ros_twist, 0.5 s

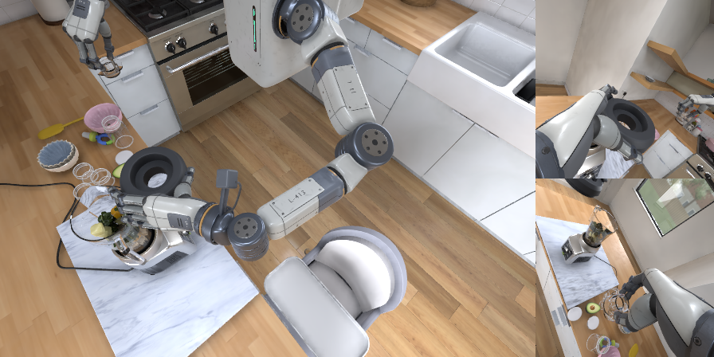R 401 -202 1382, 8 -10 -99, 84 55 2, 29, tips 15 23 124, 22 68 126, 7 67 125, -10 43 55, -22 42 51. L 460 206 1381, -22 -90 -36, -94 30 -16, 96, tips 15 9 123, 21 -130 107, 2 -120 117, -17 -113 115, -31 -125 83. Camera 478 535 1825, -34 -38 -86, -77 64 1

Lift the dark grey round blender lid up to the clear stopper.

right_twist: {linear: {x: 0.008, y: 0.117, z: 0.075}, angular: {x: 0.01, y: 0.01, z: 0.35}}
right_gripper: {position: 0.014}
right_thumb: {thumb_x: 0.000, thumb_y: 0.000, thumb_z: 0.000}
right_index: {index_x: 0.000, index_y: 0.000, index_z: 0.000}
right_middle: {middle_x: 0.000, middle_y: 0.000, middle_z: 0.000}
right_ring: {ring_x: 0.000, ring_y: 0.000, ring_z: 0.000}
right_little: {little_x: 0.000, little_y: 0.000, little_z: 0.000}
left_twist: {linear: {x: -0.042, y: -0.157, z: -0.006}, angular: {x: -0.01, y: 0.00, z: -0.67}}
left_gripper: {position: 0.096}
left_thumb: {thumb_x: 0.000, thumb_y: 0.000, thumb_z: 0.000}
left_index: {index_x: 0.000, index_y: 0.000, index_z: 0.000}
left_middle: {middle_x: 0.000, middle_y: 0.000, middle_z: 0.000}
left_ring: {ring_x: 0.000, ring_y: 0.000, ring_z: 0.000}
left_little: {little_x: 0.000, little_y: 0.000, little_z: 0.000}
